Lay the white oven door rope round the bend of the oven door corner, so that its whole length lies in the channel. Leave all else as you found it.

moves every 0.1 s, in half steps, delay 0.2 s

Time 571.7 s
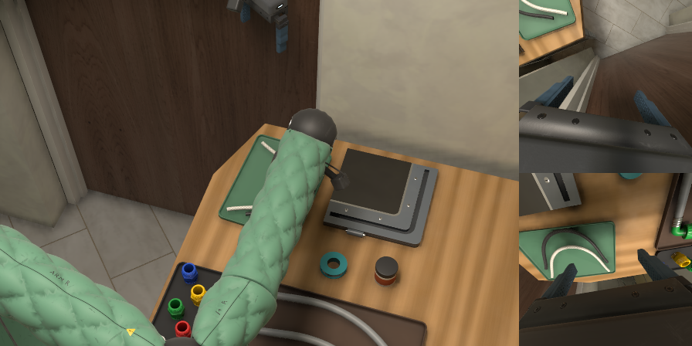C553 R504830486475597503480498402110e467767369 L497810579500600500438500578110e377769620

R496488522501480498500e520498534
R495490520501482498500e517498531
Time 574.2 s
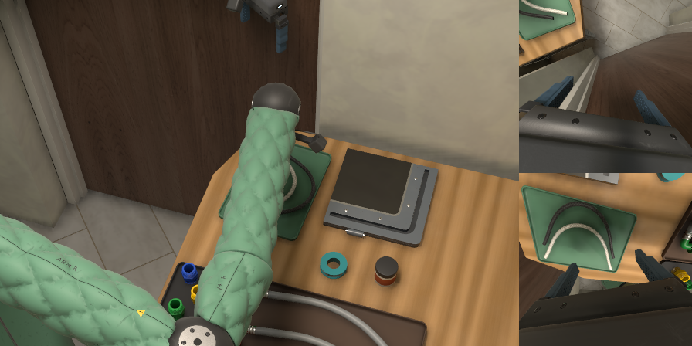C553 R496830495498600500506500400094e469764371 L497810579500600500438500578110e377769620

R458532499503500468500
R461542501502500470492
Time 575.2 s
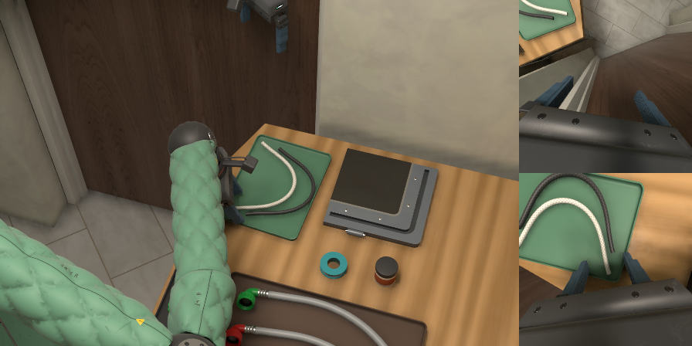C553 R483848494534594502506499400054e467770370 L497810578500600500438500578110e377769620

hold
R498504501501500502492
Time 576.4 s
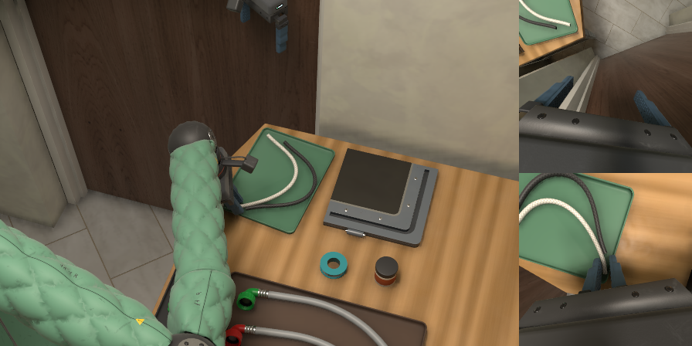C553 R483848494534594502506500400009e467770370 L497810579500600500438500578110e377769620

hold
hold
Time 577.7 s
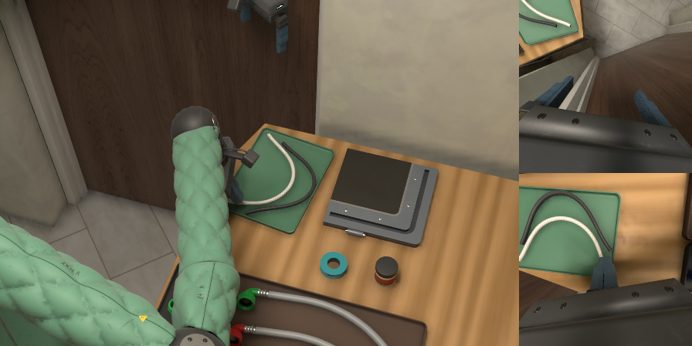C553 R483837495529596493475500403000e470769375 L497810579500600500438500578110e377769620

R497470503501526504500
hold
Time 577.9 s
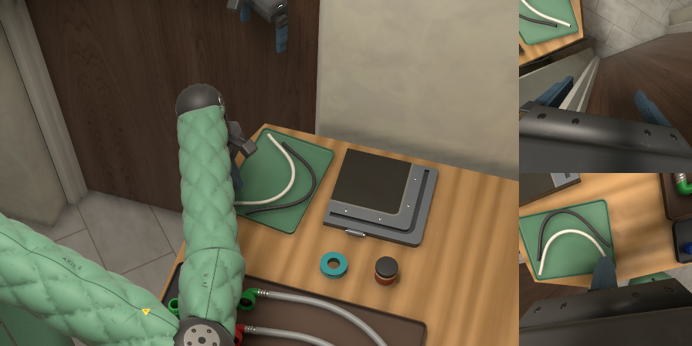C553 R483829496523597488451501413000e471768377 L497810579500600500438500578110e377769620

R498498499
R498496501500500500516
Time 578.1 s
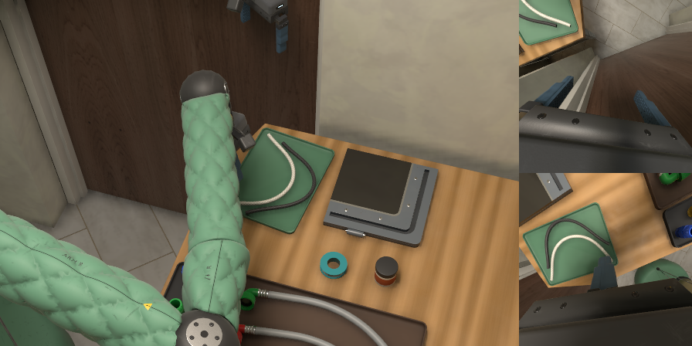C553 R483827496521597487446500416000e472767378 L497810579500600500438500578110e377769620

R496502501500496500500
R496510501499488498500
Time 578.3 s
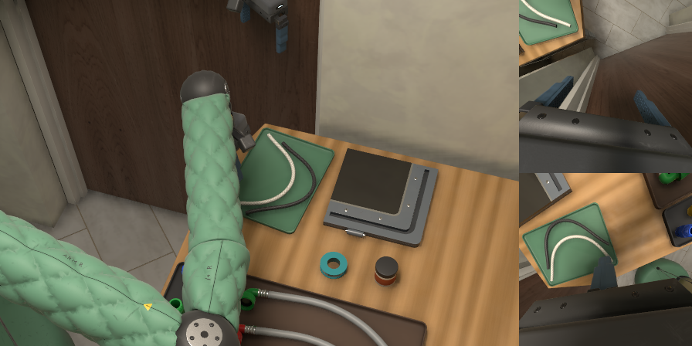C553 R483827496521597487446500416000e472767378 L497810578500600500438500578110e377769620

R498518501499480496500
R499522502497474497500
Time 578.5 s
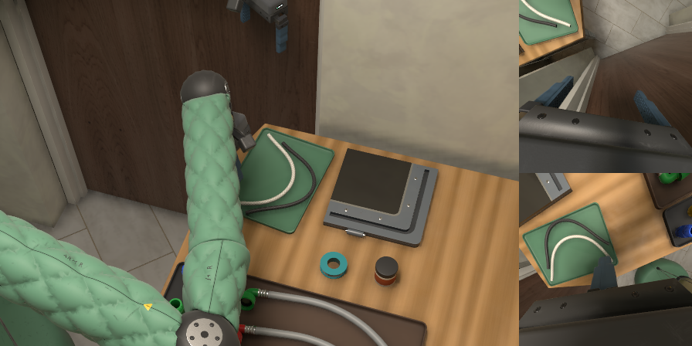C553 R483828496521597487448500415014e471768377 L497810579500600500438500578110e377769620

R499526502497472497500
R497528503499472496500
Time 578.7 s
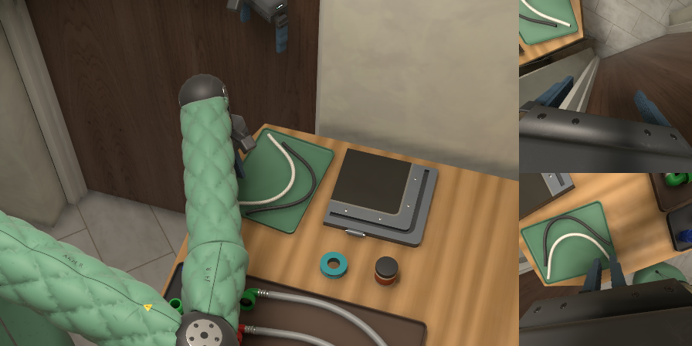C553 R483830496524596488455500411016e471768377 L497810579500600500438500578110e377769620

R497526503499472496500
R497526503499470496500
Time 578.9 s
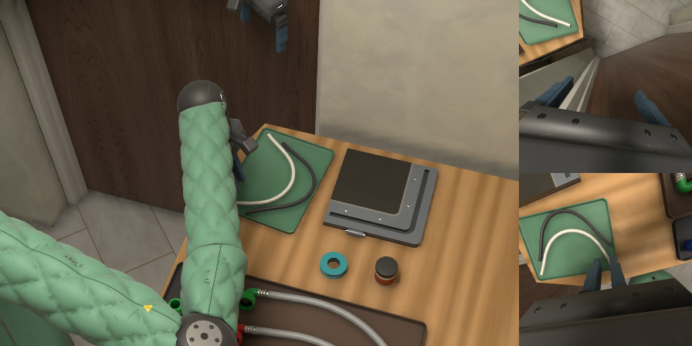C553 R484834497526596490465500406016e471769376 L497810579500600500438500578110e377769620

R499522502501476496500
R498520501501480496500
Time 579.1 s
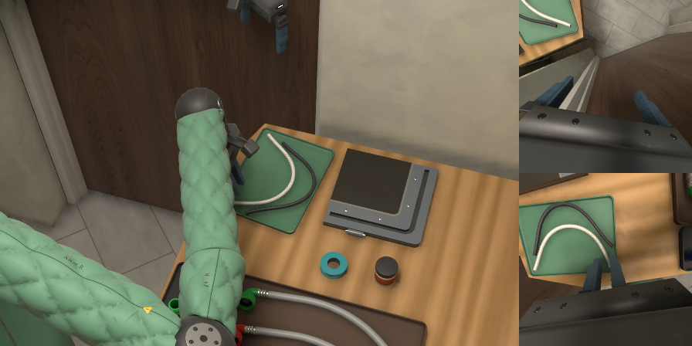C553 R483837497528596493476499403016e470770376 L497810578500600500438500578110e377769620

R498512501499486498500
R496504501500492500500
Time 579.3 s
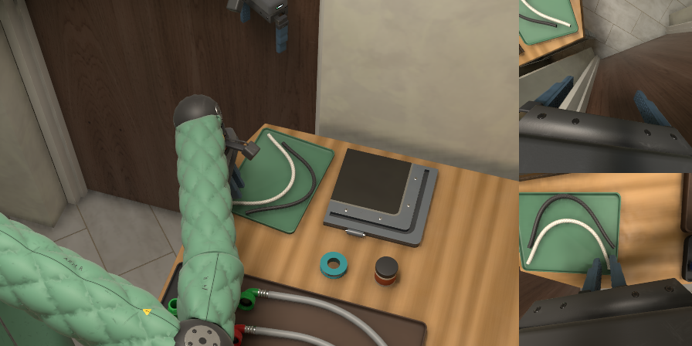C553 R484840497530595495484500401016e469770375 L497810579500600500438500578110e377769620

hold
hold
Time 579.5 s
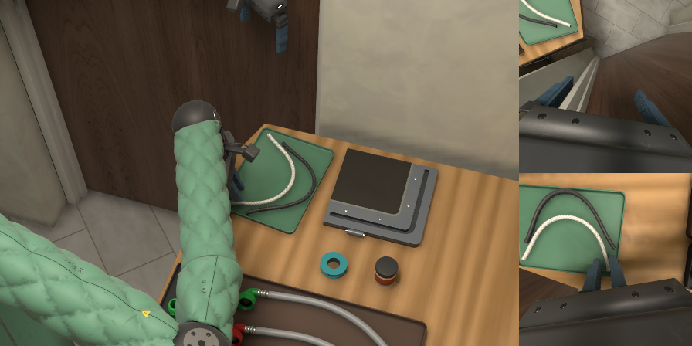C553 R484841497530595496489500401016e469770374 L497810579500600500438500578110e377769620

R498506501499500498500
R496516501499500496500
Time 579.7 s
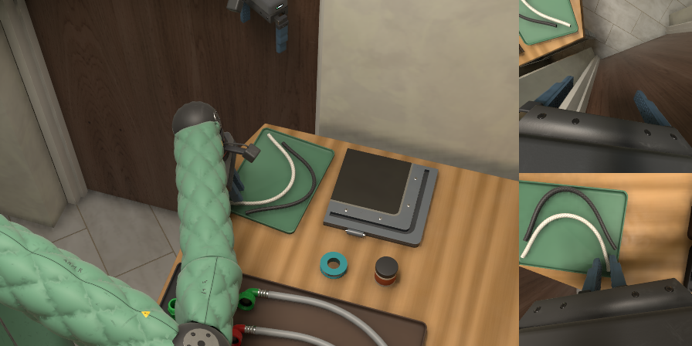C553 R483841497530595497490500401016e469770374 L497810579500600500438500578110e377769620

R494526500499500496500
R494530500501500496500
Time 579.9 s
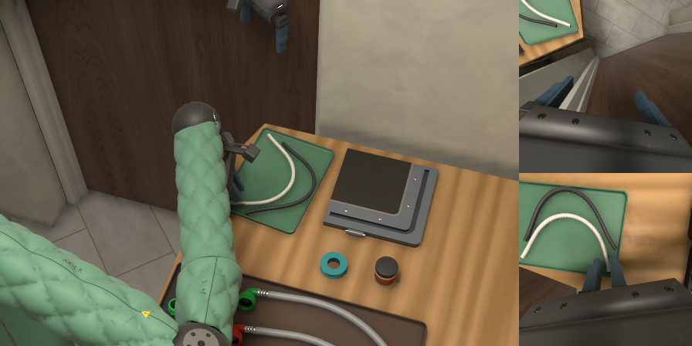C553 R484843497531595497490500400016e469771375 L497810579500600500438500578110e377769620

R496522501501500496500
R496510501
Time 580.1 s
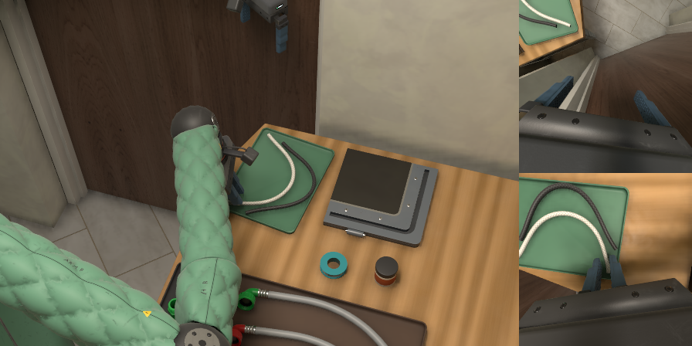C553 R483846497533594496490500401016e469773375 L497810579500600500438500578110e377769620

hold
hold
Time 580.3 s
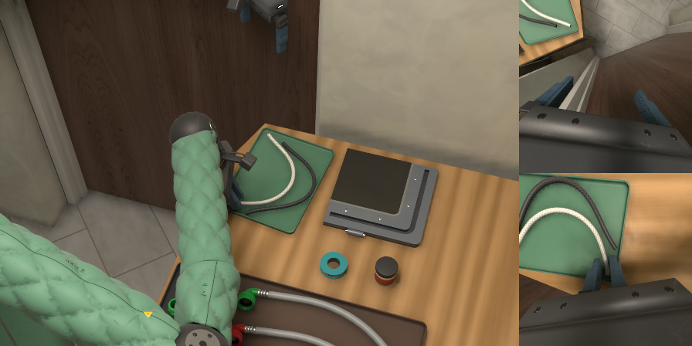C553 R483849497534594497490500400016e469773375 L497810578500600500438500578110e377769620

R498496501500500500493
hold
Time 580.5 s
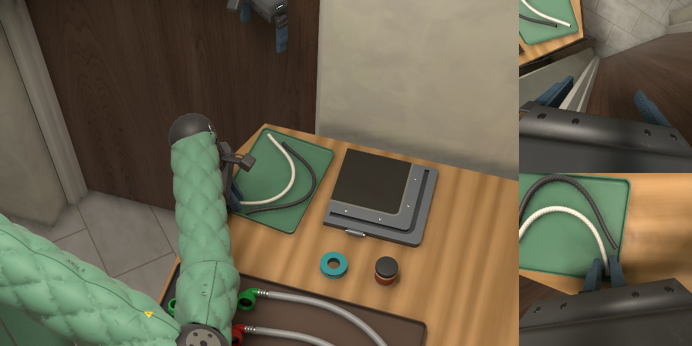C553 R483849497534594497490500401016e469773375 L497810579500600500438500578110e377769620

hold
R498496501500500500497
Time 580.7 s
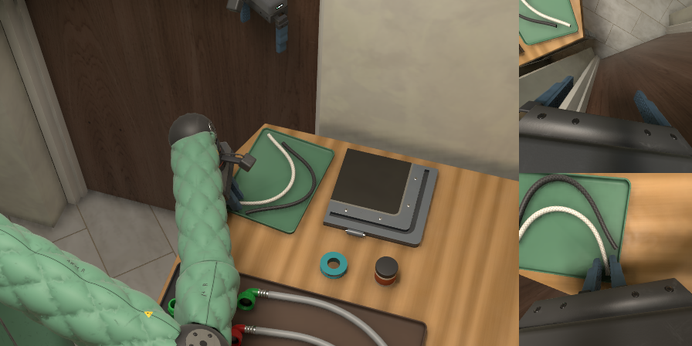C553 R483849497534594497490500400008e469773375 L497810579500600500438500578110e377769620

hold
hold
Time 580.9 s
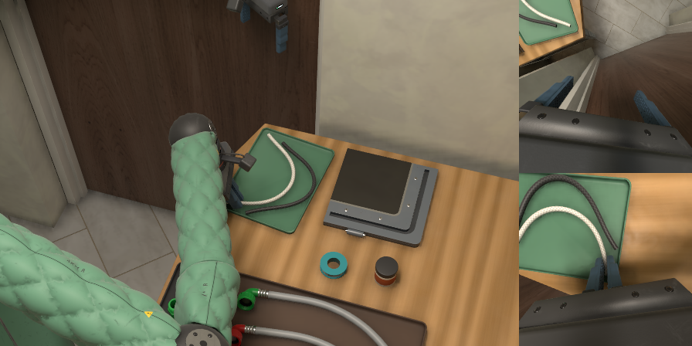C553 R483849497534594497490500400007e469773375 L497810579500600500438500578110e377769620

hold
R498498499499500498497
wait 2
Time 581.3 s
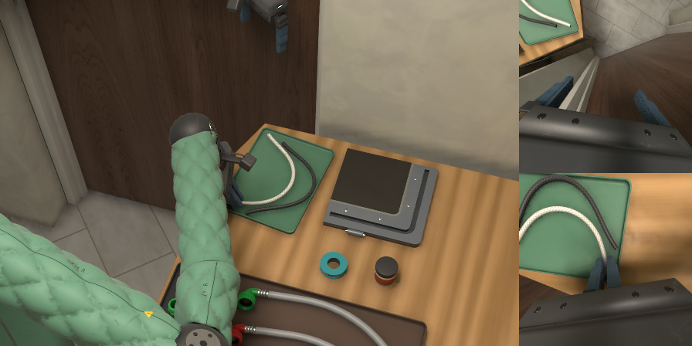C553 R483849497534594497490500400007e469773375 L497810579500600500438500578110e377769620

R496488501501506502500
R496476501501514502500
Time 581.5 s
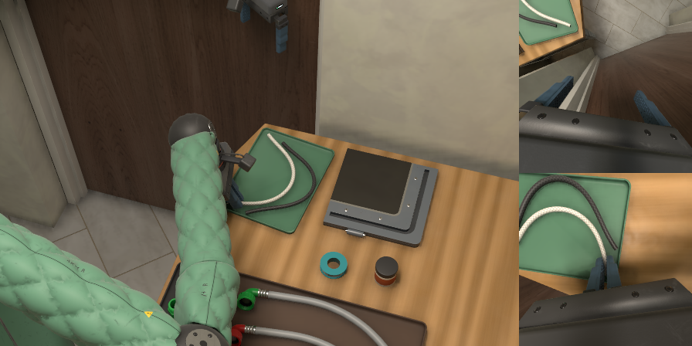C553 R483849497534594497490500400007e469774375 L497810579500600500438500578110e377769620

R499452502502530506500
R499428504502550508500e518486526
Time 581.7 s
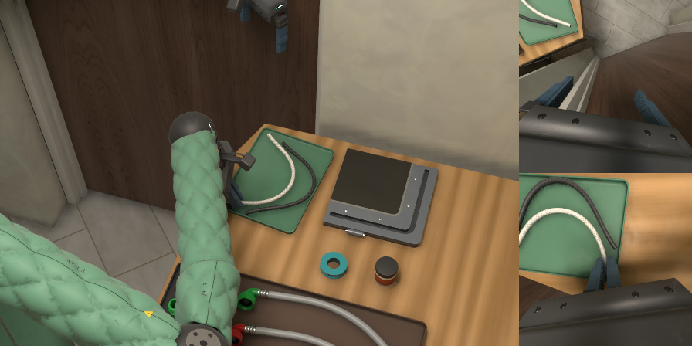C553 R483847497533594495485500401007e469773376 L497810579500600500438500578110e377769620

R497416505503564510500
R498414507505570509500 L496496501
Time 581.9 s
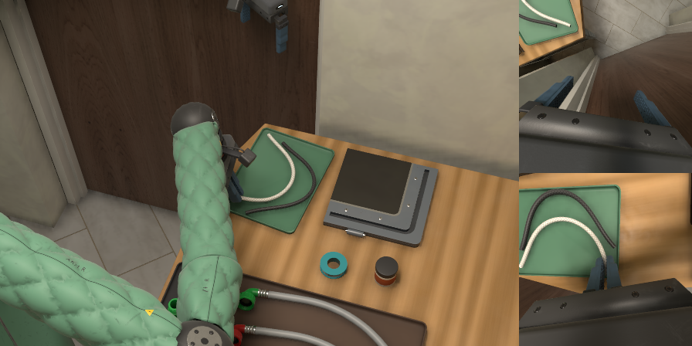C553 R483837498528595489462501408007e471771378 L497810579500600500438500578110e377769620

R498418507505572509500
R498422509506572507500
